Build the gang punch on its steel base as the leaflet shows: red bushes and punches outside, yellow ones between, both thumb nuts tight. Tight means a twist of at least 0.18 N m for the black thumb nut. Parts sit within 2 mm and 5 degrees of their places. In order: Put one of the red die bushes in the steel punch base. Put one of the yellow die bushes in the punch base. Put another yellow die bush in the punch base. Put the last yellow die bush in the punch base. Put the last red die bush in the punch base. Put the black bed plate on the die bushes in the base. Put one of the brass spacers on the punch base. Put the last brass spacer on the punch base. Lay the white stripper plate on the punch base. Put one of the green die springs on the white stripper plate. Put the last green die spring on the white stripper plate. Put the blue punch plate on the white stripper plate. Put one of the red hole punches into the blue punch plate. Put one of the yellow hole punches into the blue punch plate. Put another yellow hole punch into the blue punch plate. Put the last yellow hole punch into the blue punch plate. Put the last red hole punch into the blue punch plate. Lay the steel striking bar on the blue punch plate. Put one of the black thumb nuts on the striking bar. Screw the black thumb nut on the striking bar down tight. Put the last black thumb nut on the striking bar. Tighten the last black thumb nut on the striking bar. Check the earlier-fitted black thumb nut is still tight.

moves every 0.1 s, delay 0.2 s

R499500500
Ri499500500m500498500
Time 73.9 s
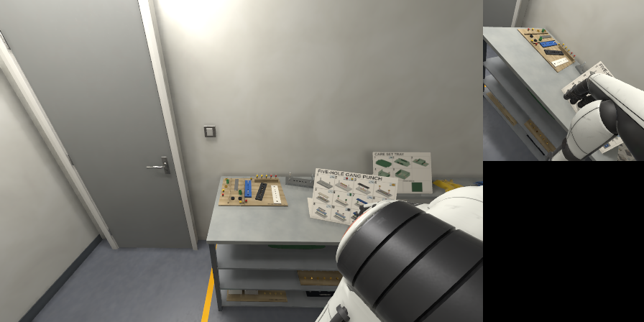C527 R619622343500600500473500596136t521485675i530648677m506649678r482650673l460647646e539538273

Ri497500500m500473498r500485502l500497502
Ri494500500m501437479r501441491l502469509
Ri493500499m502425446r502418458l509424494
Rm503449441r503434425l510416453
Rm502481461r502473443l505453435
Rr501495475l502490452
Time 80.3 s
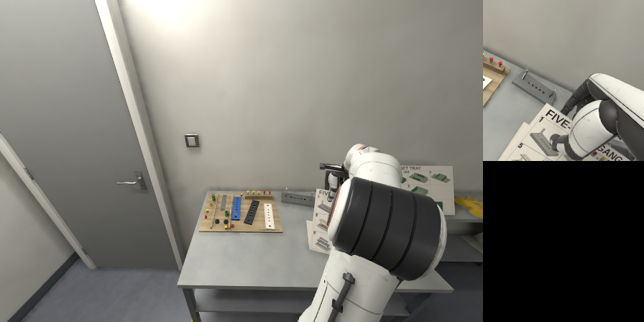C527 R606624406500600500525500597025t521534677i521599678m509561605r486557594l470555585e544542289

Rt500506500i500495500
hold
Rt500506500i500495500
Rt500505500i500495500
Rt500504500i500495500
Rt500504500i500495500
Rt500504500i500494500
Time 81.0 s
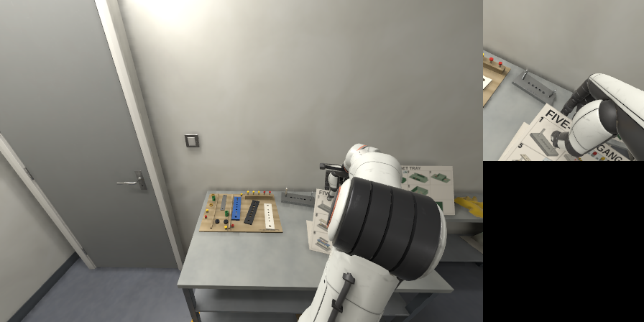C527 R606624406500600500525500597015t521541677i522593678m509561605r486557594l470555585e544542289

Rt500504500i500494500
Rt500505500i501494500
Rt500505500i501494500
Rt500505500i500499500
Rt500505500
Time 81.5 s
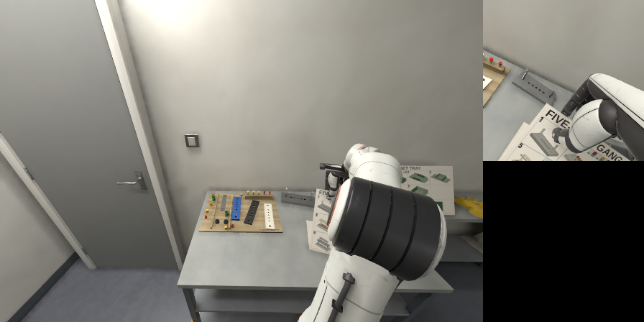C527 R606624406500600500525500597004t522548677i522584678m509561605r486557594l470555585e544542289

Rt500505500
Rt500505500
Rt500505500
Rt500502499i501497499
Rt500505498i501493498m500500497r500500497l500500498
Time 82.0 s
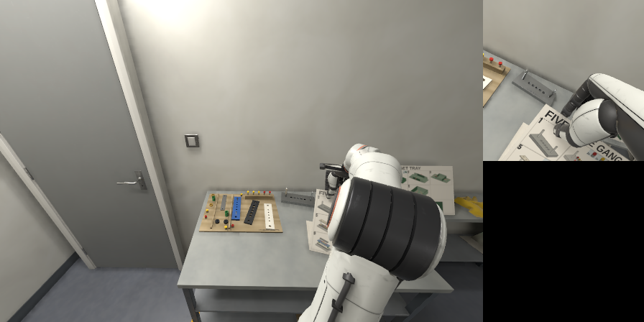C527 R606624406500600500525500597000t522556677i522583678m509562606r486557594l470555585e544542289

Rt500506498i501492498m500499495r500500496l501500496
Rt500506498r500500496l501501496
Rm500500495r500500496l501501496
Rm500500495r500500496l501501496
Rm500500496r500501496
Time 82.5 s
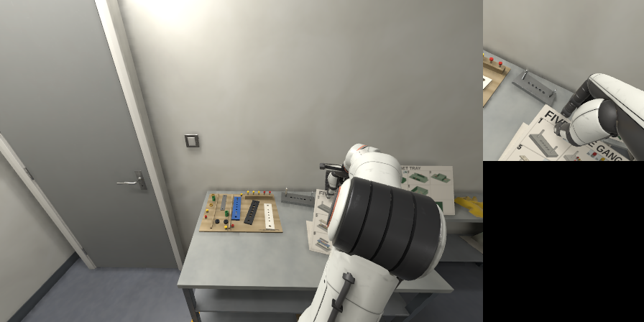C527 R606624406500600500525500597000t522558676i523580678m509561601r486557589l470556580e544542289

Rm500500496r500501496l500501497
R499499497m500500496r499501496l500501497
R497498494500498499500t501507498m500500496r499501496l500501497
R495498489500497499500m500501496l500501497
R494499484501496500500m500501497r500502498
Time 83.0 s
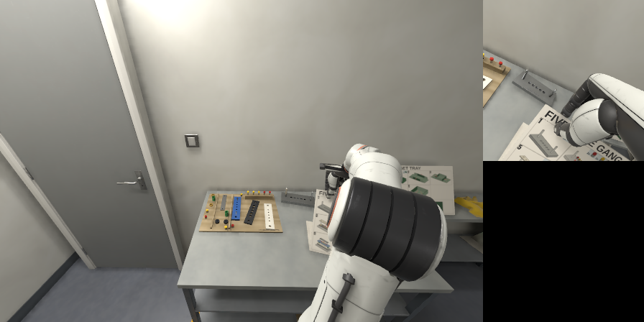C528 R606624406500600500525500597000t522557676i523580678m509562594r486558583l470558575e544542289

R493499481501494501500
R493499479500493500500t500506498m500501498r500502499l500501499
R493499478499493500500
R494499479499494501500
R496499483500495501500
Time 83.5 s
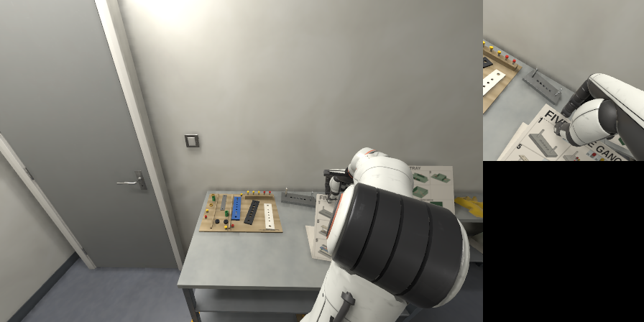C527 R602624397501600500515499599000t522558676i523580678m509563590r486560580l469559572e540540283

R497501488500496501500
R498500493
R499500496499499500500
hold
hold
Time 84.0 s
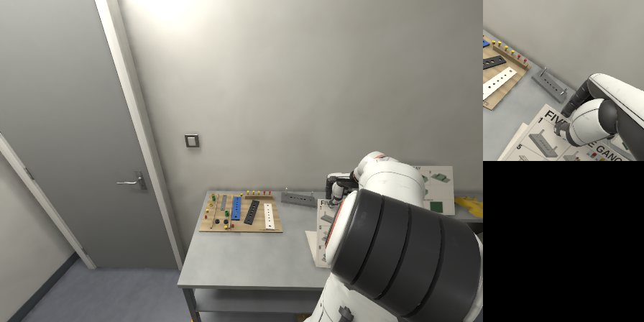C527 R600624390501600500508500600000t522558676i523580678m509564589r486561580l469560572e538539278

Rt500505499i500495499
Rt500502500i500498500
Rt500499500i500501500
Rt500499500
Rt500498499i500502499
Rt500497500i500502500
Rt500492500i499506500m500499503r500499502l500499502
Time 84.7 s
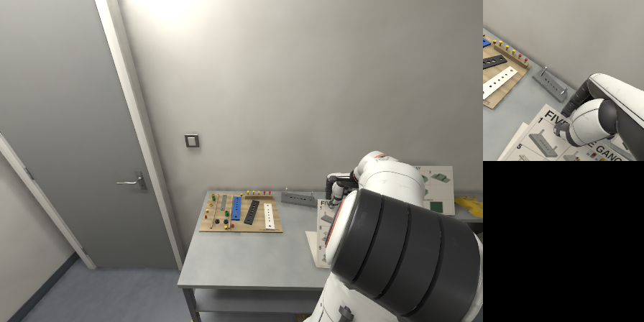C527 R600624390501600500507500600000t522556677i523582678m509564589r486561580l469560572e538539279

Rt500487500i499511500r500498506
Rt500484500i499515500m500499510r500498505l501497507
Rt500488500i499509500m500499507r500498509l502496506
Rl501498507
Rm499500503r500499506l501500505
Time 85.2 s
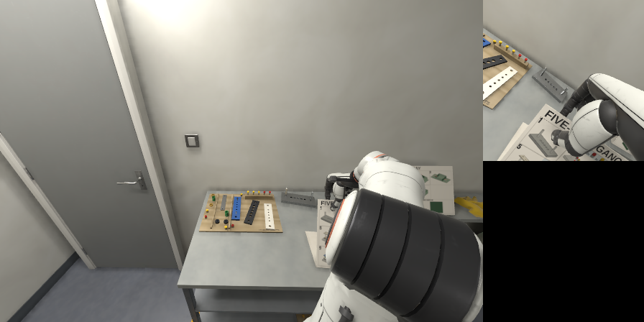C527 R600624390501600500507500600018t522540676i522596678m509562597r486558586l469557577e538539279

Rl500500503
Rm500500503l500500502
Rm500500503
Rm500500503
Rm500500503r500500501
Rt500497500i500502500m500501503
R499494499
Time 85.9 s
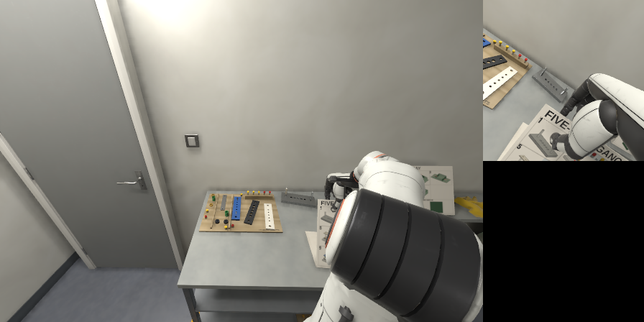C527 R600624390501600500507500600022t522536676i521598678m509561603r486557593l469556584e538539279

R499487499
R496476500
R489471502
R471482505
R455498508
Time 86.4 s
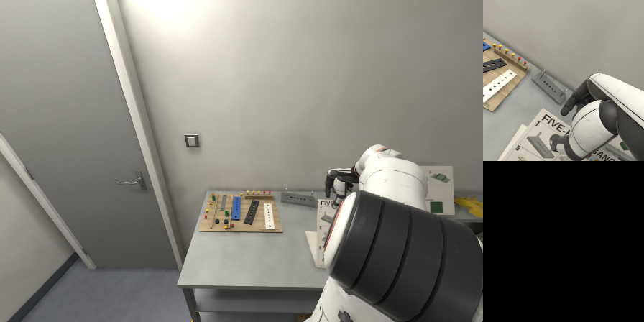C527 R599617390501600500507500600027t521533676i522601678m509562605r486557594l469556584e537539277

R447509509
R448511508
R448512508500501501500
R448512509
R449513509
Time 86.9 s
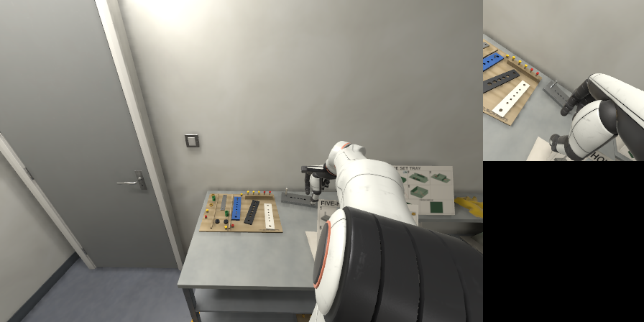C527 R575618395501600500508500600027t521533676i522601678m509562605r486557594l469556584e531538271

R450514508
R449515508
R449515509
R450515509
R450516508
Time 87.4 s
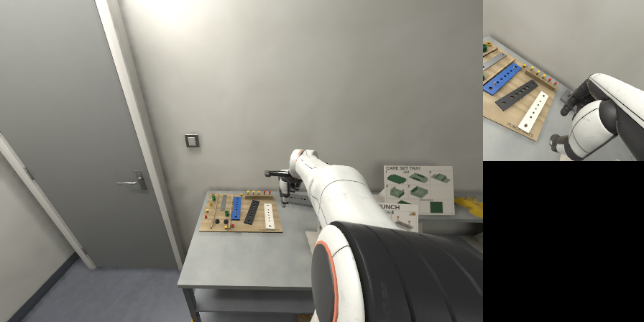C527 R546626400501600499509501600027t521533676i522601678m509562605r486557594l469556584e529538267

R450518508501501501500
R452518508
R451520508
R453521508
R455524508
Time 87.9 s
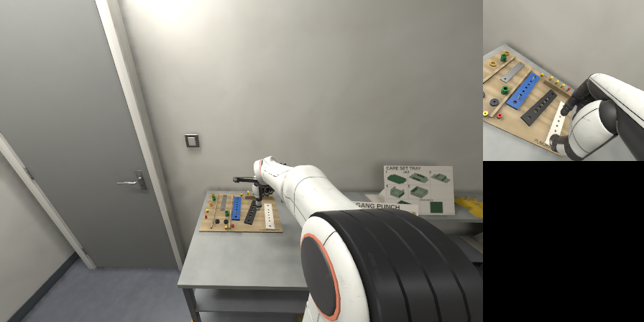C527 R519636405501600500510500600027t521533676i522601678m509562605r486557594l469556584e529538273

R457528507
R462533506
R466539506
R476544504
R485546502
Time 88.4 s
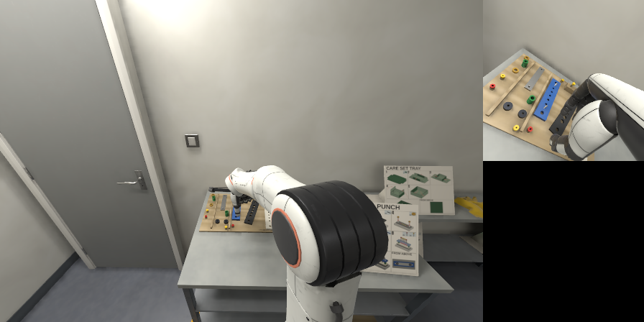C527 R495652409501600499509500600027t521533676i522601678m509562605r486557594l469556584e524540286

R494539500501501501500
R500528499
R502515499
hold
R502499499500500500500
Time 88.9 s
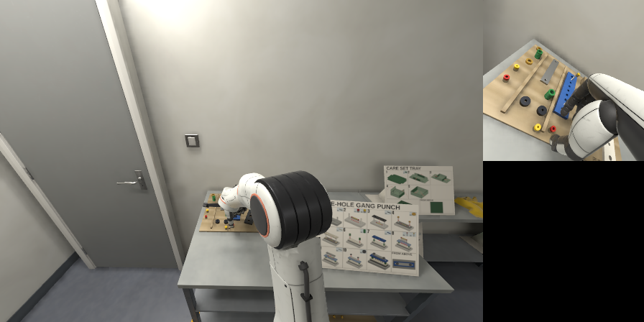C528 R488672410501600500510500600027t521533676i522601678m509562605r486557594l469556584e518544299

hold
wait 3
R502499500
hold
R502499500
hold
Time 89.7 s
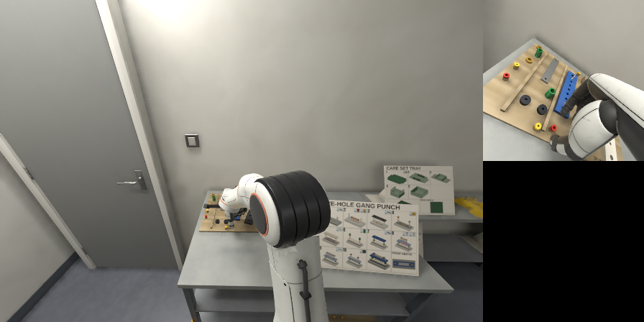C527 R489673410501600500510500600027t521533676i522601678m509562605r486557594l469556584e518544300

hold
hold
R500504498t500506500i500494500
R499510498t500511500i500489500
R499512498t500502500i500498500
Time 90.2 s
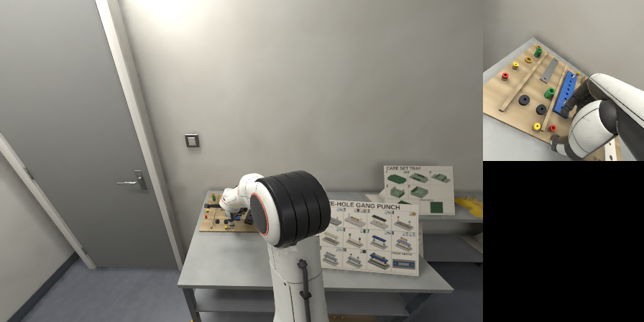C527 R489673410501600500510500599027t521533676i522600678m509562605r486557594l469556584e518545300

R500510498501500500500t500505499i500495499m500500498r500501497l501500498
R501507499t500503500i500495500m499500500r499500500l501500500
R501505500t500503500i500496500m500500501
R501504500t500502500i500497500r500500501
R501503499i500497499m500500499
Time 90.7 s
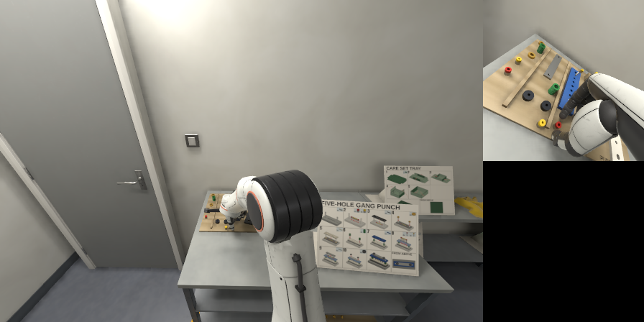C527 R489679410501600500510500600012t522543676i522590678m509562605r486557593l470556584e517546303

R501502499t499500500i500499500m499500500
Rt499500500i500499500
Rt500504499i500496499m500500498r500500497l500500498
Rt501500500i499500500m501500500r499500500l500500501
Rt501503499i500497499m500500499r500500499l500500499
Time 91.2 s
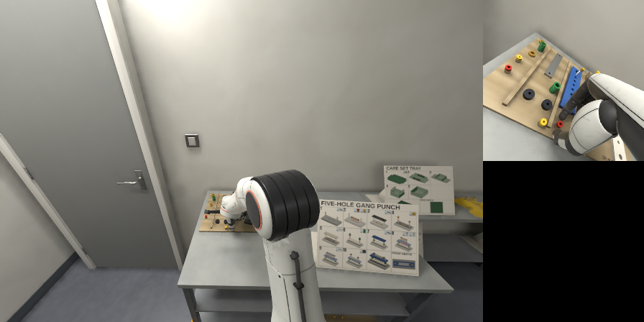C528 R489680410501600500510500600010t521544676i522587678m508562605r486557593l470556584e516546304

Rt500499501i500503501m500500502r500500502l500500501
Rt500501500i501499500m499500500r500500501
Rt500504499i501496499m499500497r500501497l501501498
R500499499t500499500i500501500m499500500r500500501l501500501
Rm500500502r500500501
R500499499i499504501
hold
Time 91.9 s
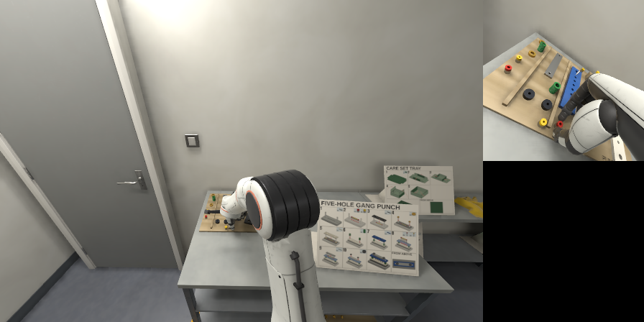C528 R489680410501600500510500600004t522548675i523584677m508562603r486557592l470556583e516546304

hold
Rt500504500i501496500
hold
Ri501495500
Rt500503500i500496500
Ri499496500
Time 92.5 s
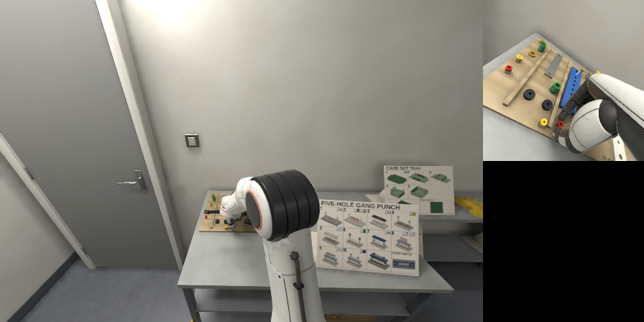C528 R489680410501600500510500600003t522548676i524584678m508562606r486557594l470555585e516546304

Rt500500501i499500500
Rt500502500i500497499m500500499r500500499l500500499
Rt500505498i501494498m501499495r500500496l500500496
Rl501500496
Rt500507498i501494498m500500495r500500496l501501496
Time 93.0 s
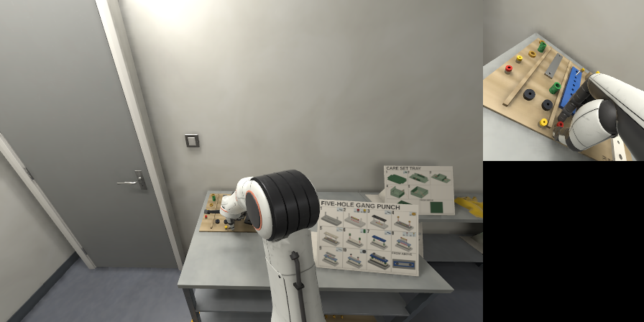C527 R489680410501600500510500600001t522549677i523581678m508562605r486557593l470555584e516546304

Rm500500495r500500496l501501496
Rt500506499r500500496
Rm500500496r500501496l500501497
R501498499m500500496r500501496l500501497
R501495499
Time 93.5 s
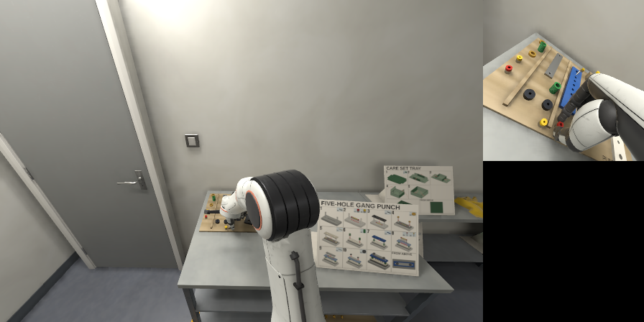C528 R489680410501600500510500600000t521550676i523580678m509561597r486557586l470557578e516546304

R502490500m500501497r499502498l500501498
R505485501
R516482506500498500500
R531482514500497500500
R541487518500496501500
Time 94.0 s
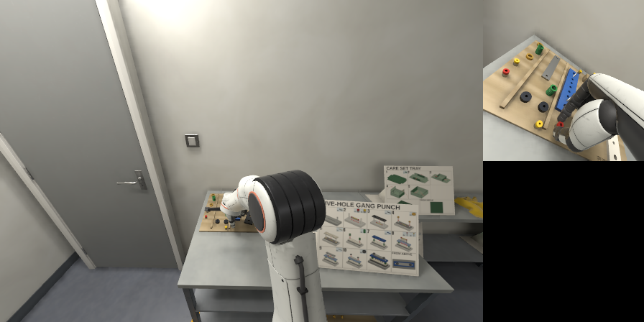C527 R490676410501600500509499600001t521550676i523580678m509563592r486559582l469558574e517545302

R543491518500496501500
R542493518501496500500
R539495516501497500500
R539496516500497500500
R537496515500497499500
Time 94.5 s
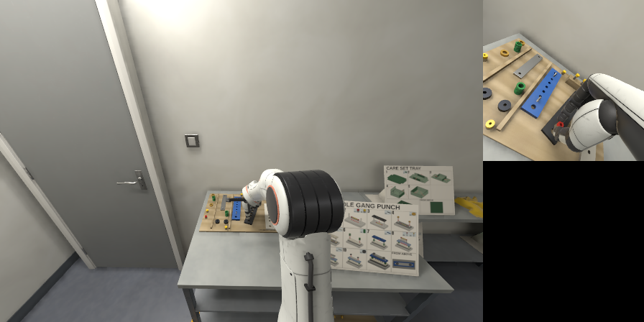C528 R512670420500600501502499600001t521550676i523580678m509563592r486559582l469558574e525545303

R537496516501496499500
R538497516501496500500
R543497518501496500500
R547498519501496500500
R549498520501496500500
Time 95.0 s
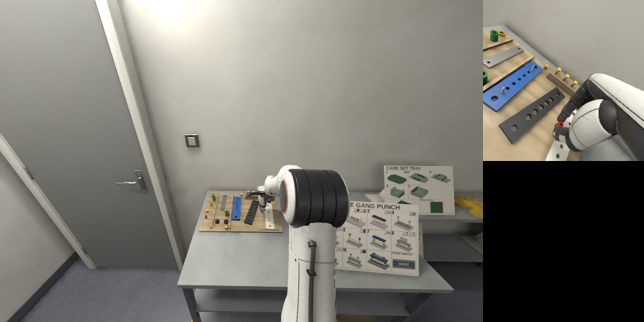C528 R533669430500600500495500600001t521550676i523580678m509563592r486559582l469558574e532548309

R549498521501496499500
R549497521501496499500
R549498521501495500500
R550498521502495500500
R549499521502496500500
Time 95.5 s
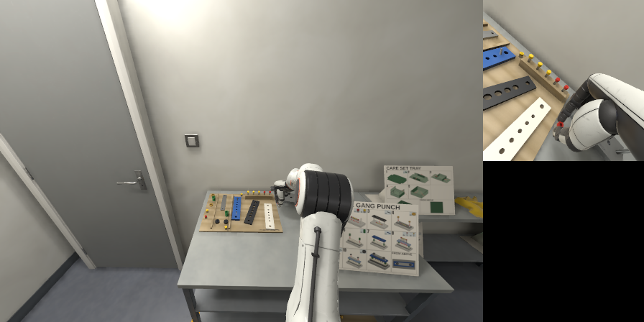C528 R560668442500600500487500599001t521550676i523580678m509563592r486559582l469558574e543555319

R549499521501496500500
R549500522501496500500
R548500521502496499500
R545501520502497499500
R540503517501497500500
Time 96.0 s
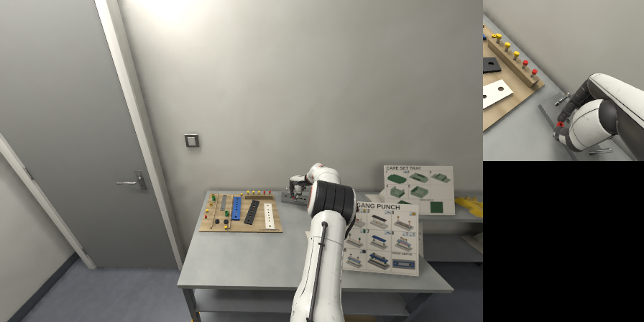C528 R587669454500600501478499598001t521550676i523580678m509563592r486559582l469558574e557571331

R533506514501497500500
R528506513502498499500
R520509509
R510514504501500500500
R503511501
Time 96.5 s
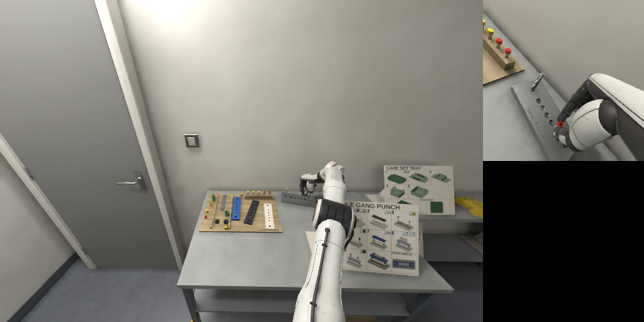C528 R606672462500600502472498596001t521550676i523580678m509563592r486559582l469558574e569595340

R500503500
hold
hold
hold
hold
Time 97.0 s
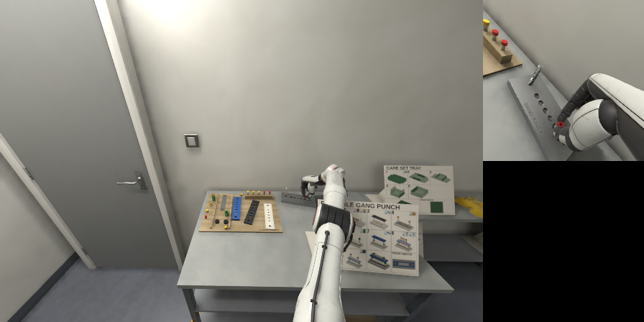C528 R608676463500600502472498596001t521550676i523580678m509563592r486559582l469558574e571601342

Rt501507498i500495499r500501499
R498498499
hold
hold
hold
R499500498
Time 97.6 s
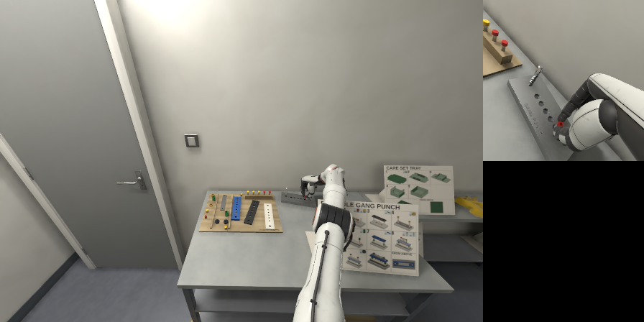C528 R607676463500600502472498596000t521550676i523581678m509563592r486560582l469558574e571601342

R499501497501499500500
R499501497
R499500498
R499501499
R499501499
hold
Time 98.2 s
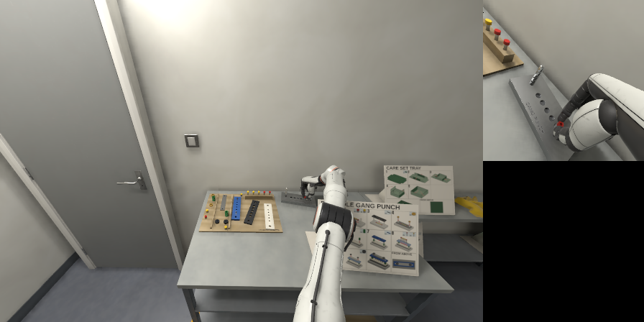C528 R607677463500600503472497596000t521550676i523581678m509563592r486560581l469558574e571600341

hold
hold
Rt500503499i501497499
Rt499500500i500499500
Rt500499500i500501500
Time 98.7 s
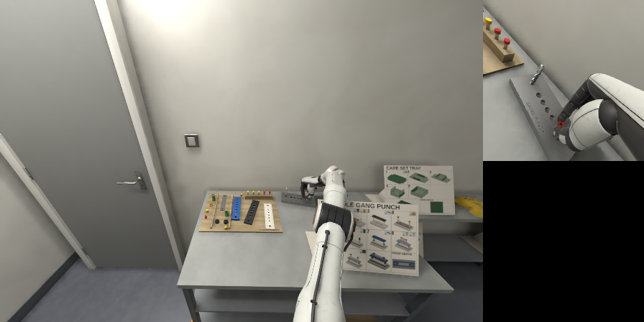C528 R607677463500600503472497596000t521551676i523581679m509563592r486560581l469558574e571600341

Rt500498500i499502500
Rt500498500i499502500
Rt500497500i499503500
Ri499504500m500500503r500499502l500499502
Rt501500500m500497505r500497504l501498505
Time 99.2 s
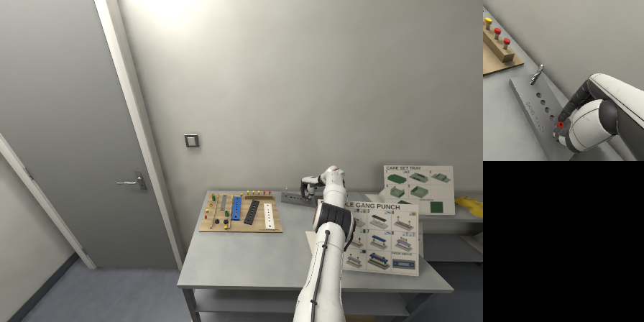C528 R607677463500600503472497596004t521548676i522583679m509563592r486560581l469558574e571600341

Rm500497506r500496505l500499505
Rt501500500m500498506r500497505l500500505
Rm500500503r500500504l500500504
Ri500500499m500500503r500500505
Rt499500500m499501503r500501505
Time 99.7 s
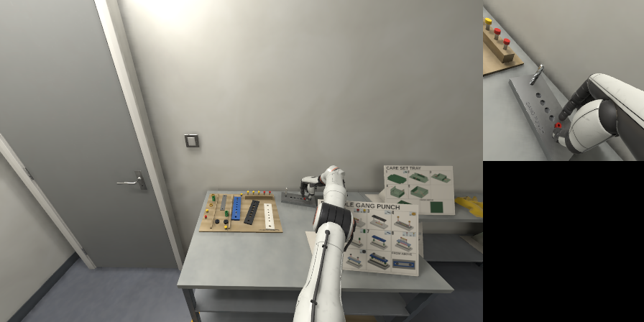C528 R607677463500600503472497596005t522547676i522587679m509560599r486556587l469557580e571600341

Rr500501506l501499501
Rm499501502r500502505
R499498498t500493500i500506500m499501502r500501504l501499501
R500492498t500488500i500512500l501500501
R500480499t500488500i500511500m499501501
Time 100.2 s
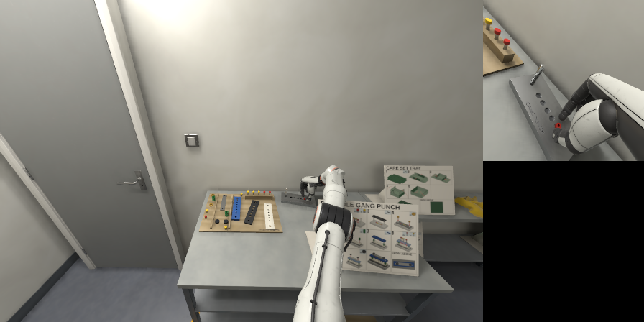C528 R607677463500600503471497596006t521546676i522587678m509561603r486558594l469556583e571600341

R499468499r500499498l500500501
R492462497500501500500m500500501
R481463495500502500500i500501500
R467471494500503500500
R457483492499504499500
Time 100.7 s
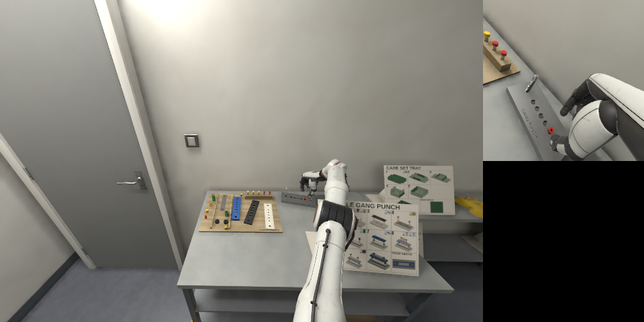C528 R606666463500600503472497596026t521533676i523599678m508562605r486557595l470556584e569595340

R451492491499505499500
R448494491500505500500
R447495490500505500500i499500500
R447497490499505500500
R447497490499505500500
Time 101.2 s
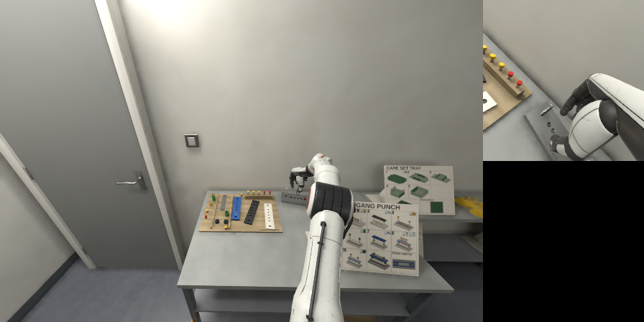C528 R584657459500600503480497598027t521533676i523600678m508562606r486557594l470556585e556572332

R448497491499504500500i499500500m501500500
R448497491499504500500
R447499491499505500500
R447499491499505500500
R448498491500505500500
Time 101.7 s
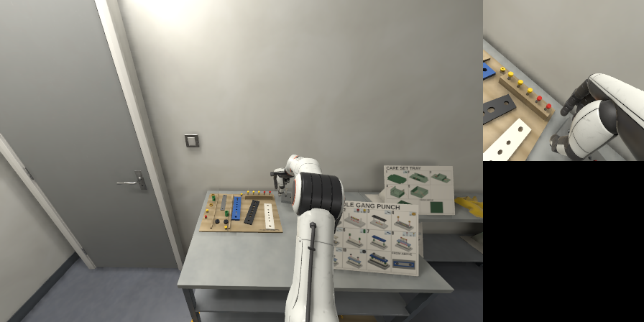C528 R555656455500600503490497599027t521533676i522600678m509562606r486557594l470556585e542560325

R449498491500505500500
R448499490499505500500
R449500491499505500500
R448500491499505501500
R448499491499505501500
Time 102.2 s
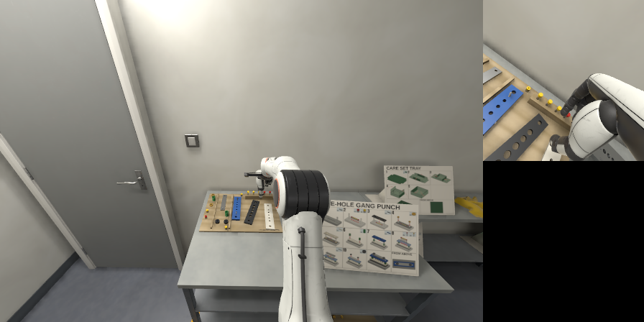C528 R526656450501600502500498600027t521533676i522600678m509562606r486557594l470556585e530554319

R449499491500505500500
R449500491500505500500
R449500491499505500500
R448501491499505500500
R449501492500505500500
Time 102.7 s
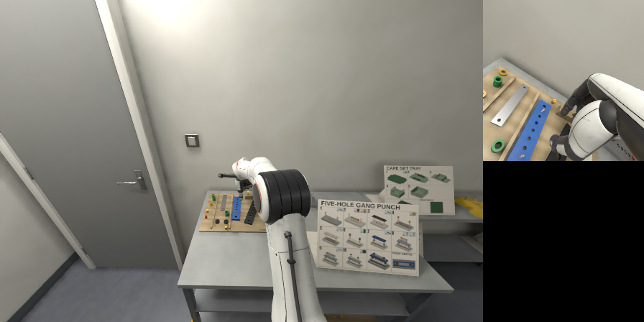C528 R498656446501600502510498599027t521533676i522600678m509562606r486557594l470556585e519553317

R449501492500505500500
R449502491500505500500
R450503491500504501500
R450505491499504501500
R455512492499504500500
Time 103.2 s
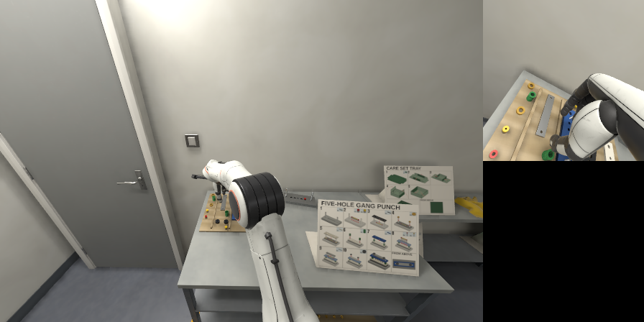C528 R469657441501600501521499598027t521533676i522600678m509562606r486557594l470556585e506557318

R467524494500503500500
R481531496500502501500
R493530498
R500521499
R502509499
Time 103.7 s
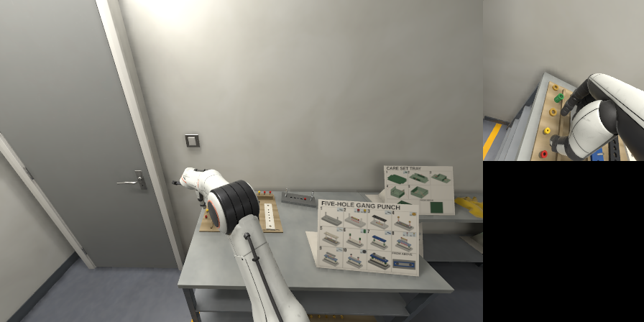C528 R448667438501600500527500596027t521533676i522600678m509562606r486557594l470556585e495566322

hold
hold
hold
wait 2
R503499500
hold
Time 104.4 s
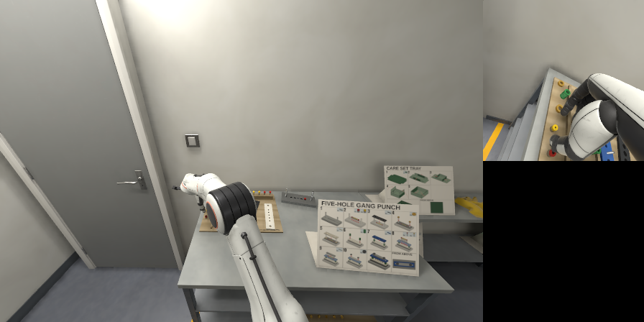C528 R447673438500600500527500596027t521533676i522600678m509562606r486557594l470556585e494568324

hold
hold
R501501499t501503500i500497500
R502504499t501509500i500491500
R502505499t500511500i500489500
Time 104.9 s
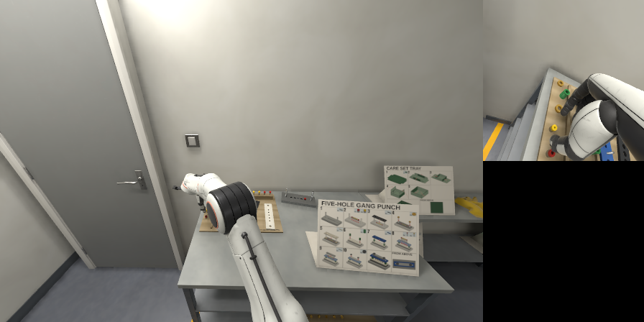C528 R448673438500600500527500596027t521533676i522600678m509562606r486557594l470556585e494568324

R502505499t500502500i500498500m500500499r500500499l501500500
R501507499t500505499i500495499m500500496r500500496l501501496
R501509499t500502500i500497500m499500500r500500499l501500500
R501508500m500500502r500500501l500499501
R501505500t500499500m500500502
